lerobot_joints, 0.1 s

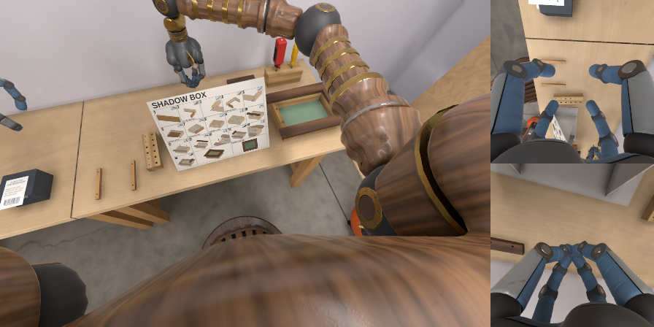R joints 15 85 -87 78 84 -92 3, 758 31 190, 1 0 -100, 51 86 1, 2, tips 0 -10 178, 10 0 178, 0 12 179, -12 0 179. L joints 80 96 -82 101 98 -97 -110, 595 561 324, 0 0 -100, 67 75 0, 86, tips 0 53 179, 53 0 178, 0 -53 179, -53 0 179. Torso joints 322. Base. Camera 96 -12 743, 40 -11 -91, -26 -97 0
{"right_j1.pos": 15.3, "right_j2.pos": 85.2, "right_j3.pos": -86.6, "right_j4.pos": 78.0, "right_j5.pos": 84.0, "right_j6.pos": -91.6, "right_j7.pos": 2.8, "right_grip.pos": 1, "right_thumb_x.pos": 0.0, "right_thumb_y.pos": -10.3, "right_thumb_z.pos": 178.5, "right_index_x.pos": 10.2, "right_index_y.pos": 0.0, "right_index_z.pos": 178.5, "right_middle_x.pos": 0.0, "right_middle_y.pos": 11.7, "right_middle_z.pos": 178.7, "right_ring_x.pos": -11.9, "right_ring_y.pos": 0.1, "right_ring_z.pos": 178.6, "left_j1.pos": 80.5, "left_j2.pos": 96.3, "left_j3.pos": -81.5, "left_j4.pos": 101.3, "left_j5.pos": 97.8, "left_j6.pos": -96.8, "left_j7.pos": -110.0, "left_grip.pos": 44, "left_thumb_x.pos": 0.0, "left_thumb_y.pos": 53.1, "left_thumb_z.pos": 179.4, "left_index_x.pos": 53.3, "left_index_y.pos": 0.1, "left_index_z.pos": 178.5, "left_middle_x.pos": 0.4, "left_middle_y.pos": -53.0, "left_middle_z.pos": 178.8, "left_ring_x.pos": -53.5, "left_ring_y.pos": 0.4, "left_ring_z.pos": 179.0, "t1.pos": 321.5, "forward.pos": 0.0, "left.pos": 0.0, "turn_left.pos": 0.0}

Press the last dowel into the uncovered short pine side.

{"right_j1.pos": 20.8, "right_j2.pos": 85.1, "right_j3.pos": -86.7, "right_j4.pos": 81.3, "right_j5.pos": 84.5, "right_j6.pos": -92.5, "right_j7.pos": -0.4, "right_grip.pos": 0, "right_thumb_x.pos": 0.0, "right_thumb_y.pos": -3.3, "right_thumb_z.pos": 174.5, "right_index_x.pos": -0.8, "right_index_y.pos": 0.0, "right_index_z.pos": 172.5, "right_middle_x.pos": -0.4, "right_middle_y.pos": -0.5, "right_middle_z.pos": 171.2, "right_ring_x.pos": 1.1, "right_ring_y.pos": -0.9, "right_ring_z.pos": 171.6, "left_j1.pos": 80.5, "left_j2.pos": 96.3, "left_j3.pos": -81.6, "left_j4.pos": 101.3, "left_j5.pos": 97.8, "left_j6.pos": -96.8, "left_j7.pos": -110.0, "left_grip.pos": 44, "left_thumb_x.pos": 0.0, "left_thumb_y.pos": 53.1, "left_thumb_z.pos": 179.4, "left_index_x.pos": 53.2, "left_index_y.pos": 0.1, "left_index_z.pos": 178.5, "left_middle_x.pos": 0.5, "left_middle_y.pos": -52.9, "left_middle_z.pos": 178.8, "left_ring_x.pos": -53.4, "left_ring_y.pos": 0.3, "left_ring_z.pos": 179.0, "t1.pos": 322.2, "forward.pos": -0.1, "left.pos": 0.1, "turn_left.pos": 0.0}
